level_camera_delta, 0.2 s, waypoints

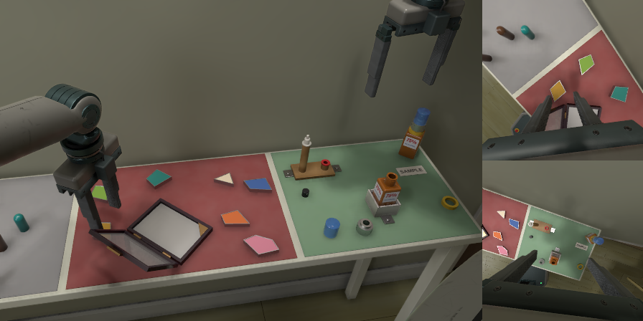R 327 439 704, 0 100 0, 94 0 34, 128. L -264 651 537, 0 100 0, 34 1 94, 55. Camera 1489, 1 68 73, 100 -2 0

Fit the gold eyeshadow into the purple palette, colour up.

R500500500 L492506491500483500500
